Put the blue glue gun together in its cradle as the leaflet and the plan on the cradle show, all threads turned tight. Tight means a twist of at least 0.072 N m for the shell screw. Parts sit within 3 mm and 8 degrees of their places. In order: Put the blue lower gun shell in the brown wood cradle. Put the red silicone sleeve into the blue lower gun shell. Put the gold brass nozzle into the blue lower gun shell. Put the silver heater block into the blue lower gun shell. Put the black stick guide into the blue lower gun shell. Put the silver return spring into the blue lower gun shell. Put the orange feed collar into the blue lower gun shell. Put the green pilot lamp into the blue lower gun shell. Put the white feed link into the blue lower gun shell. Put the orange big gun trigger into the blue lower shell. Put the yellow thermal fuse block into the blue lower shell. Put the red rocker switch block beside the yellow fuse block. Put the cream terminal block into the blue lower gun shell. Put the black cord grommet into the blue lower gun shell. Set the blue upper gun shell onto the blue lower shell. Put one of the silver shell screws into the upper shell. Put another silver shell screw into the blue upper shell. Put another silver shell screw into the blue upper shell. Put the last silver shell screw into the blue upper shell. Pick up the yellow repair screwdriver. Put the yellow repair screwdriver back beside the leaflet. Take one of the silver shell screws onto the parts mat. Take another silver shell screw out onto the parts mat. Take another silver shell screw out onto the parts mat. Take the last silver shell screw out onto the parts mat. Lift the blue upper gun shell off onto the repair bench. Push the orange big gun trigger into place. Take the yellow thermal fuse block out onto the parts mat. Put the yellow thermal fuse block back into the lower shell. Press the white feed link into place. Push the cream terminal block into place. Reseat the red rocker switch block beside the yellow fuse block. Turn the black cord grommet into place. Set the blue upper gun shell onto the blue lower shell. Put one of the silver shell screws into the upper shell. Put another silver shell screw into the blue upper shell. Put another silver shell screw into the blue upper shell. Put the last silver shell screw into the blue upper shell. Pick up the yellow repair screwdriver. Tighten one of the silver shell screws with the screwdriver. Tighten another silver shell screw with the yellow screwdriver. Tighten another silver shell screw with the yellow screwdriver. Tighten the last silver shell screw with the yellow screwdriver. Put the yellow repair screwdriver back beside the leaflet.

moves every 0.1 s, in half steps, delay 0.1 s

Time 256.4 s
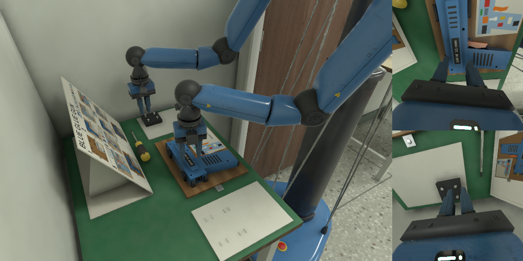C539 R447646463500600500412500453018e527586473 L495644397501600500596500528041e574589383

L490520514500468502500
L496514506500486500500
hold
hold
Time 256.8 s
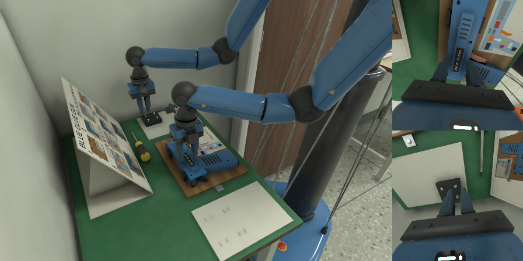C539 R447646464500600500412500453018e527586473 L493647399501600500588500548041e571588385

L502500500
hold
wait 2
L500508500
L502518502500502502500
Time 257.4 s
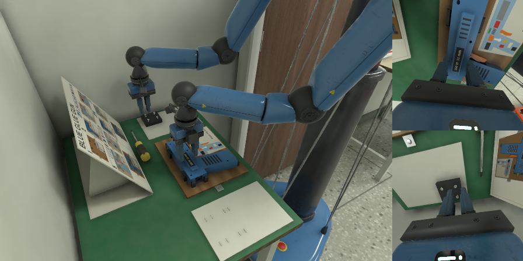C539 R447646464500600500412500453018e527586473 L493647399501600500588500547041e571588385

L502518502
L500516500
L500514500
L500512500
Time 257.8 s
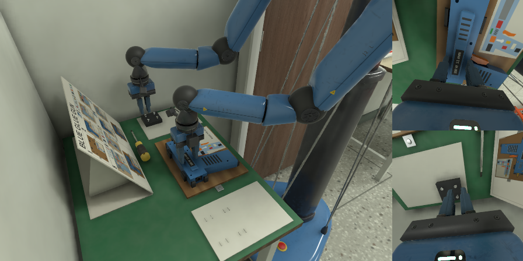C539 R447646463500600500412500453018e527586473 L493651400500600500588500547041e572588385

hold
hold
L500500500500500500470
hold
hold
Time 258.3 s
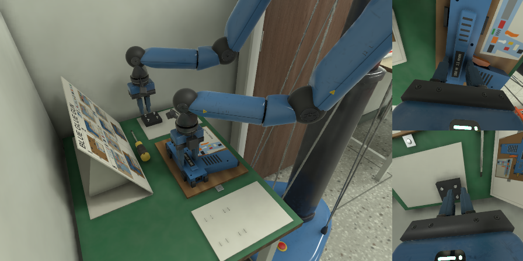C539 R447646464500600500412500453018e527586473 L493653400500600500588500547041e572588385

hold
hold
hold
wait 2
L502494500
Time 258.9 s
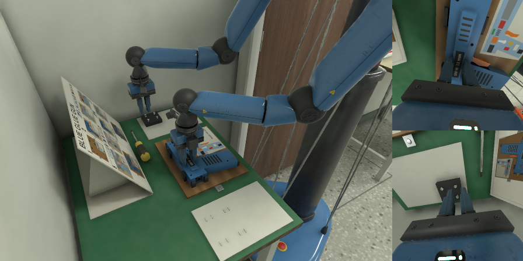C539 R447646463500600500412500453018e527586473 L493653400500600500588500547025e572588385

L502490500
L500490500
L500490500
L500490500
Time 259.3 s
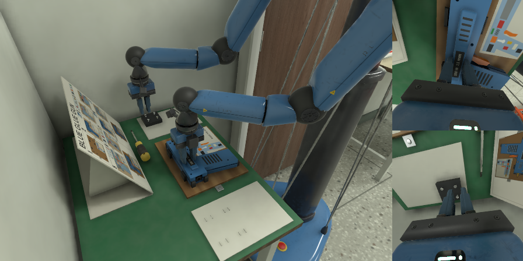C539 R447646463500600500412500453018e527586473 L493652399500600500588500547025e572588385

L500490500
L500490500
L500488500
L502486500
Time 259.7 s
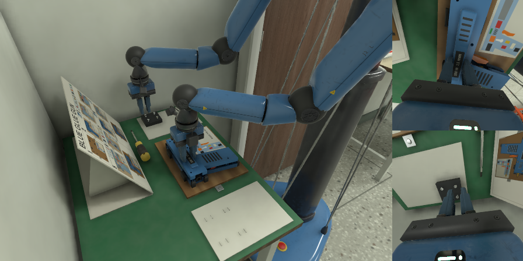C539 R447646464500600500412500453018e527586473 L493650399500600500588500547025e572588385

L502482500500502500500
L500480492500518500500
L496480480500538500500
L496488472500552498500
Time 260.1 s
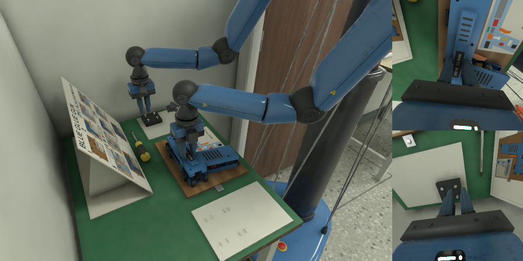C539 R447646464500600500412500453018e527586473 L493646399500600500591500541025e572588385

L494496470500558498500
L494500468500560500500
L494498468500562500500
L496498468500564500500
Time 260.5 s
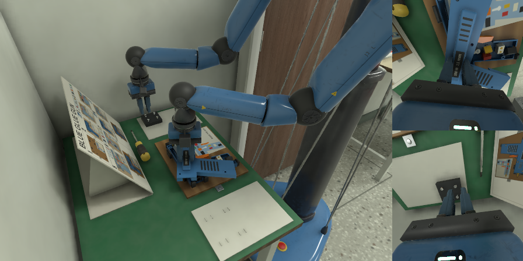C539 R447646463500600500412500453018e527586473 L492645392500600500600500499025e571588383

L496498470500564500500
L496500468500562500500
L494500468500562500500
L494498468500562500500
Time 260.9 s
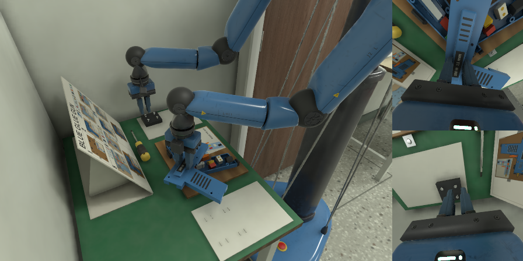C539 R447646464500600500412500453018e527586473 L491645385500600500588500452025e571588380

L496498470500564500500
L496500468498564500500
L496500468498562500500
L496498468500562500500
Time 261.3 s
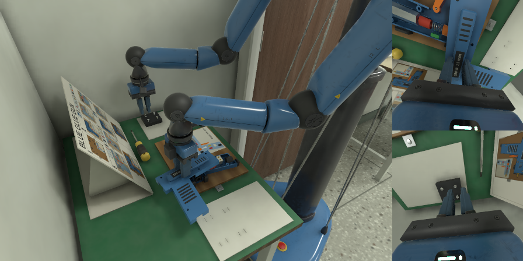C539 R447646463500600500412500453018e527586473 L490645378500600500555500417025e570588378

L496498470500562500500
L494498468500564500500
L494500468500564500500
L496500468498562500500
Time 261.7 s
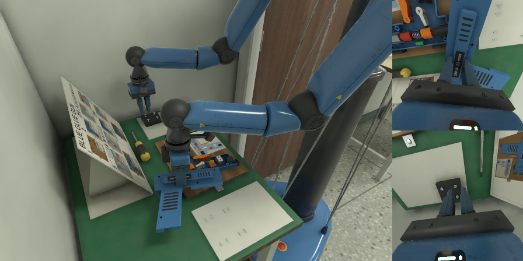C539 R447646463500600500412500453018e527586473 L488644371500600500510500400025e568587376

L496498468498562500500
L494498468500562500500
L494498470500564500500
L496498468500564500500
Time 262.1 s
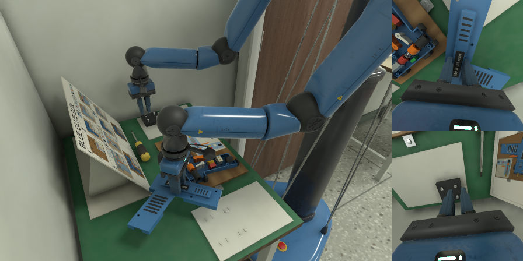C539 R447646464500600500412500453018e527586473 L487645364500600500462500407025e567586373

L496500468500562500500
L496504470498560500500
L496512472498556500500
L496534480500540500500
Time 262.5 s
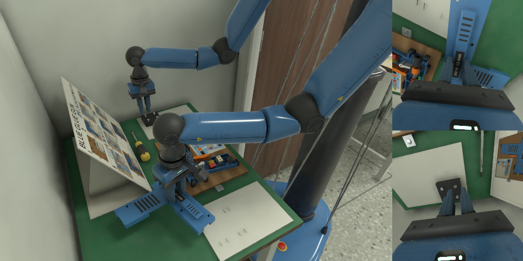C539 R447646463500600500412500453018e527586473 L486645357500600500424500435025e565585371

L498554488500522500500
L500552496500510502500
L500538500
L502526500
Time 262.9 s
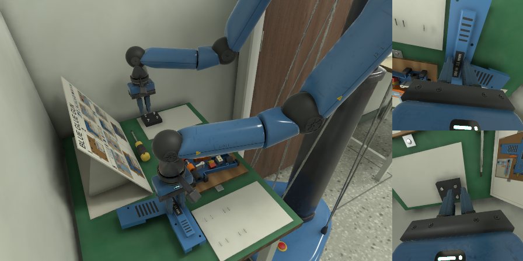C539 R447646463500600500412500453018e527586473 L485655354500600500412500453025e563584369

L500516500500500500517
L500508500
hold
hold
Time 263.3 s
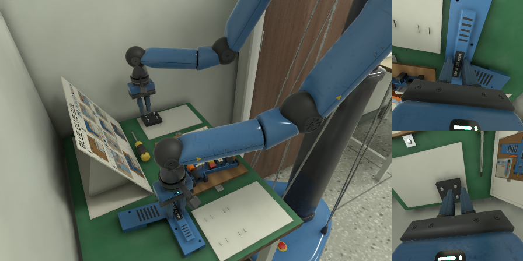C539 R447646464500600500412500453018e527586473 L485659353500600500412500453025e562583369

L502498502
hold
L500496500
L500482500
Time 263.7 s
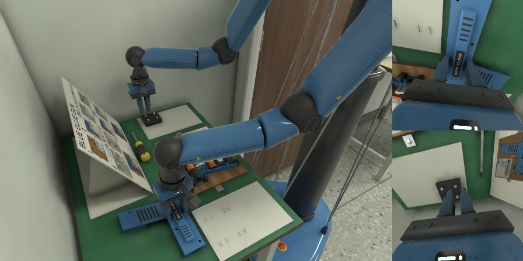C539 R447646463500600500412500453018e527586473 L486659354500600500412500453042e562583369

L500468500
L502466500
L502470500
L500482500
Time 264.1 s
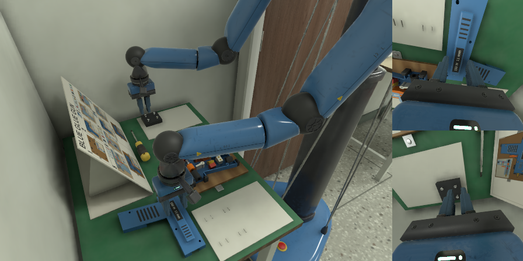C539 R447646463500600500412500453018e527586473 L486654354500600500412500453042e563584369

hold
hold
hold
hold
hold
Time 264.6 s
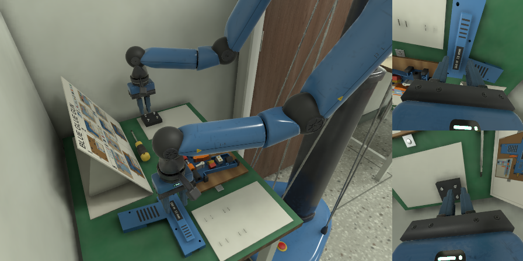C539 R447646463500600500412500453018e527586473 L485651354500600500412500453042e563584369

hold
R518496484500486500509
R538492466500472500500
R559494445500458500500
R573498431500448500500
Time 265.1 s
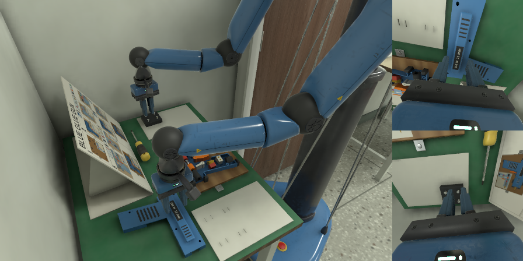C539 R453645458500600500419500441018e530588473 L485651354500600500412500453042e563584369

R579500425500444498500
R579500425500442498500
R581500425500440500500
R579500425500442500500
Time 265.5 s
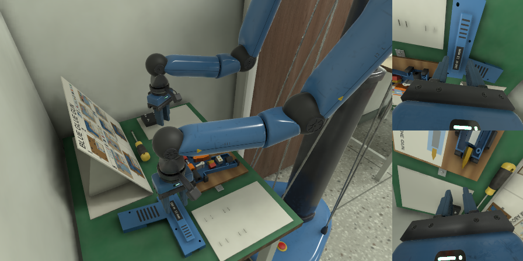C539 R471645442500600500453500412027e543592470 L486651354500600500412500453042e563584369

R579500425500442498500
R579500425500442498500
R579500425498442498500
R579500425498442500500
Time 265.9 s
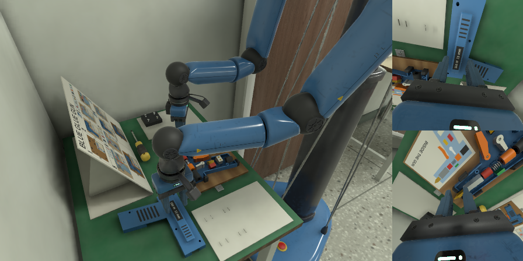C539 R488645425500600501496501400027e553594470 L486651354500600500412500453042e563584369

R577506427500444500500
R569512431500448498500
R546524456498466498500
R522532480498484498500
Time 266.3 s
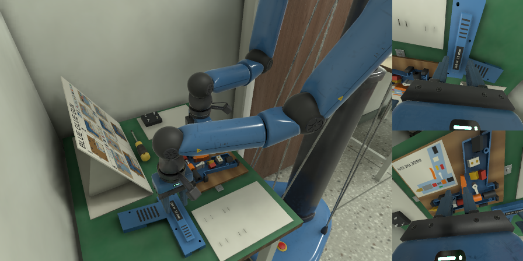C539 R505647410500600501536501407027e558594469 L486651354500600500412500453042e563584369

R506524494
R500508498
hold
hold
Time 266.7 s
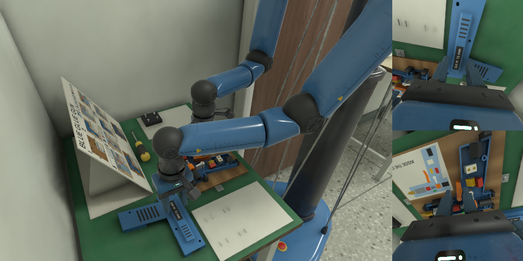C539 R506651409500600500540500408027e558595469 L485651354500600500412500453042e563584370

hold
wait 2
R500510500
R500520500
R500520500
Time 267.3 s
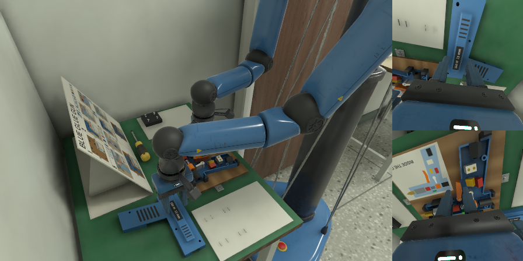C539 R506652409500600500540500408027e558594469 L486651354500600500412500453042e563584369

R500516498
R500514498
R500512500500500502500
hold
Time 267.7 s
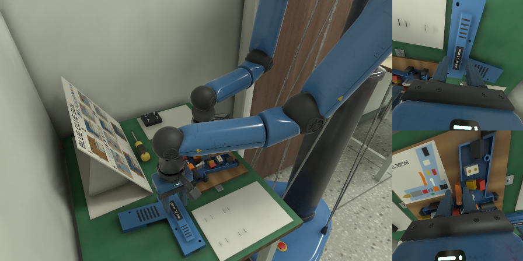C539 R506656408500600500540500408027e558594469 L486651354500600500412500453042e563584370

hold
R500500500500500500486
hold
hold
hold
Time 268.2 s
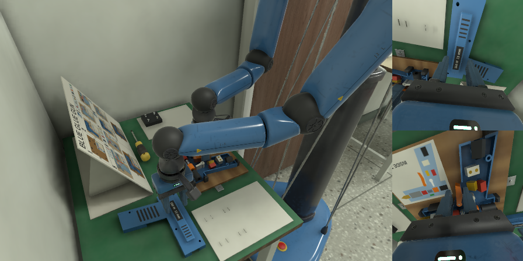C539 R506657408500600500540500408027e558594469 L486651354500600500412500453042e563584370

hold
R502500500500500500497
R502500500500500500505
hold
hold
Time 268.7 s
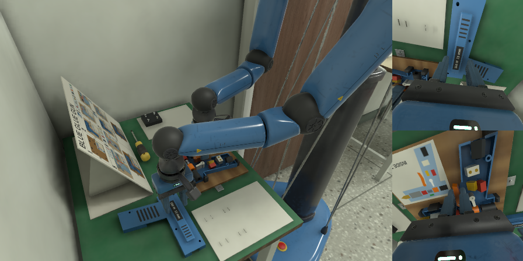C539 R506657408500600500540500408015e558594469 L486651354500600500412500453042e563584370

hold
hold
hold
R500484500
R500470500500498500508
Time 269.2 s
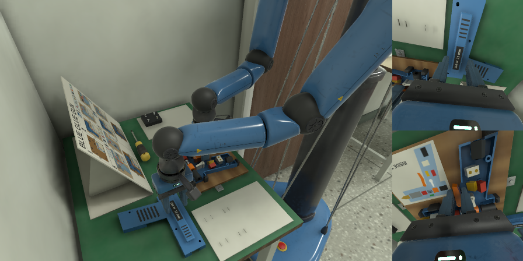C539 R506657408500600500540500408020e558595469 L486651354500600500412500453042e563584369

R502468498500488500500
R504474494500474500500
R508486486500454500500
R512496482500434500500
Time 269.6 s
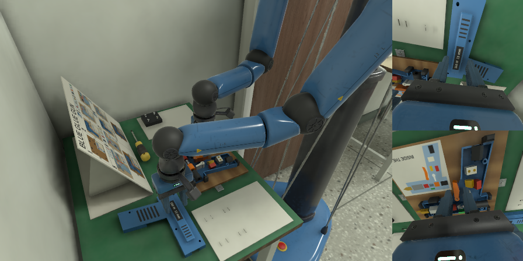C539 R507650407500600500553500415028e558594469 L486651354500600500412500453042e563584370

R514500480500426500500
R514500480500424500500
R514500480500424500500
R512500480500424500500
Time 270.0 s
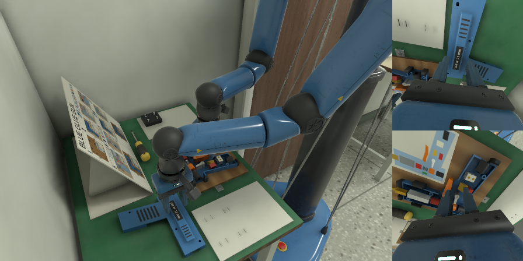C539 R510650403500600500590500457028e558594467 L486651354500600500412500453042e563584370

R512500480500424500500
R514500480500424500500
R514500480500424500500
R512500482500428500500
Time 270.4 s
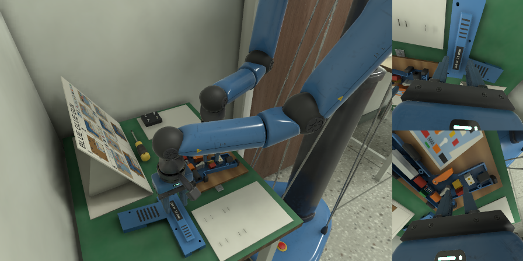C539 R513650398500600500599500515028e557594465 L486651354500600500412500453042e563584370

R510498486500444500500
R508498490500462500500
R504500496500482500500
hold
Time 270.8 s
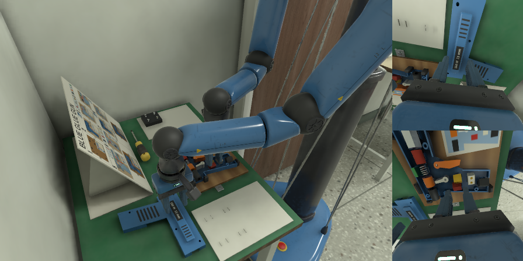C539 R515650395500600500586500550028e557594464 L486651354500600500412500453042e563584370

R500500500500500500500
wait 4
R500510500
R500520500
R500520500500502500500
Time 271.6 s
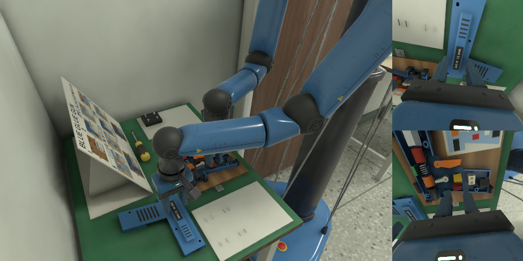C539 R515651395500600500586500551028e557594463 L486651354500600500412500453042e563584370

R500518500
R500514500
R500512502
hold
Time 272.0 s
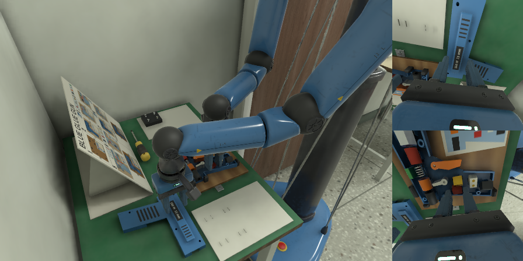C539 R514656395500600500587500550028e557594463 L486651354500600500412500453042e563584370

R500502500
R500500500500500500486
hold
hold
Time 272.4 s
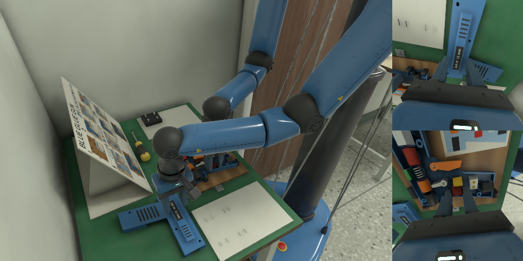C539 R514657396500600500587500550028e557594463 L486651354500600500412500453042e563584370

hold
hold
hold
hold
R502500500500500500490
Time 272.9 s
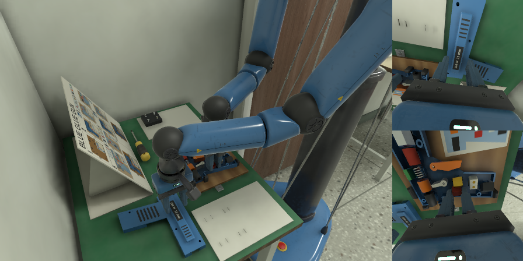C539 R514657396500600500587500550021e557594463 L486651354500600500412500453042e563584370

hold
R500498500
hold
hold
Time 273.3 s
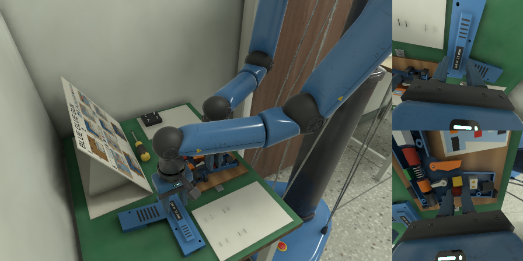C539 R515656396500600500587500550021e557594463 L486651354500600500412500453042e563584370

hold
hold
R502496498
R502492496
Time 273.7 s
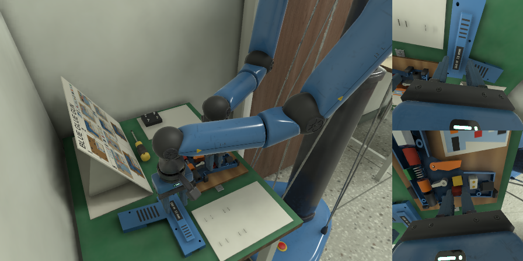C539 R515656395500600500587500550021e557594463 L486651354500600500412500453042e563584370

R502488496
R504484496 L500496500
R504476496 L502480504502496500500
R500468500 L506464508504486500482
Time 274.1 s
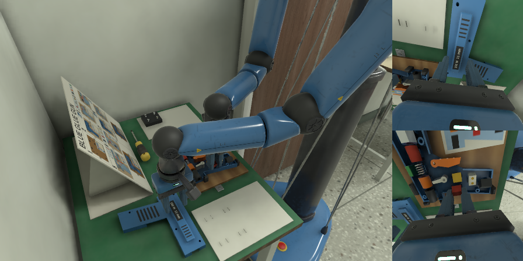C539 R515653395500600500587500550021e557594463 L486651354500600500412500453042e563584370

R494460512498500498500 L512468518510466502500
R486460526494500496500 L518482530516448504500
R474472548488502492500 L522492540520434502500
R465484570484502490500 L522496544524428500500
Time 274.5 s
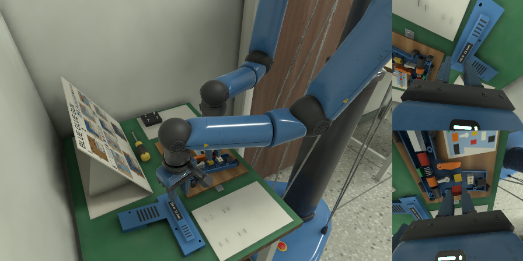C539 R513645398502600496587500550021e557594465 L489645359496600509430504428025e568586370

R461488580480502490500 L522500544526426498500
R459488580480502490500 L524500542528426496500
R459488578482502490500 L524498542530426492500
R459486578482502490500 L524498542530426488500
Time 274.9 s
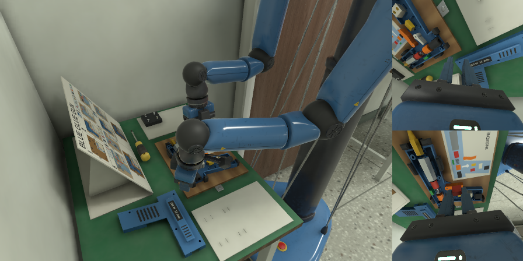C539 R504642416510598481587500548021e561595474 L494645368489596525480522405024e577590372

R459488578482502490500 L524498542530428486500
R461488574482502492500 L524498542532430484500
R469490560486502492500 L522498542534430482500
R478492542492502494500 L522498540536432478500
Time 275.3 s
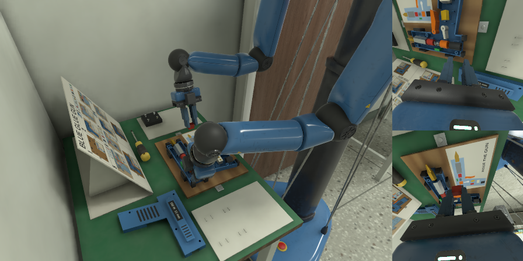C539 R495639433517593467588501547021e561595477 L499644378481590539535543417024e586593373

R488496520 L522496540538434476500
R498500504500500500500 L522496540538434474500
L524498538538436472500
L524498538540438470500
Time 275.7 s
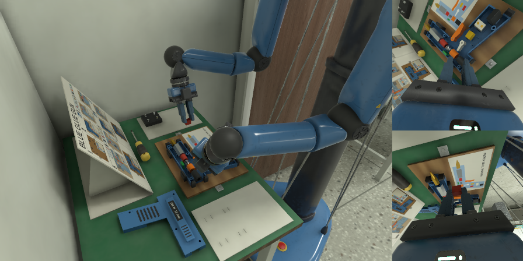C539 R493639437518592464589500546021e559595477 L504644387474581552577550461024e595595376

L522496540540440468500
L522494540542442466500
L522496538544444464500
L520498536542446464500
